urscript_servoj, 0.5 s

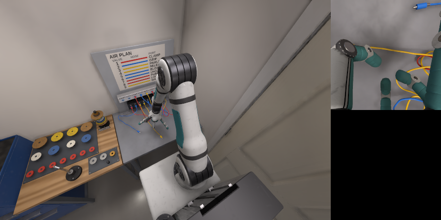R joints 5 29 122 20 30 10, 500 8 112, 3 17 -99, 85 -52 -7, 33, tips 0 -25 132, 111 -36 130, 14 20 133, -15 20 132, -113 -36 129. Torso joints 798. Base. Camera 11 152 880, 57 -29 -77, -45 -89 0
servoj([0.0809, 0.5013, 2.1359, 0.3514, 0.5181, 0.1669])
rq_move(202)
set_thumb([0.000, -0.025, 0.132])
set_index([0.111, -0.036, 0.130])
set_middle([0.014, 0.020, 0.133])
set_ring([-0.015, 0.020, 0.132])
set_little([-0.113, -0.036, 0.129])
set_torso([0.798])
set_base([0.000, 0.000, 0.0000])

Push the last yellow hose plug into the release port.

servoj([0.0043, 0.6880, 1.9786, -0.0439, 0.8157, -0.0697])
set_index([0.113, -0.037, 0.129])
set_middle([0.015, 0.020, 0.132])
set_little([-0.112, -0.036, 0.130])
set_base([0.000, 0.000, -0.0001])
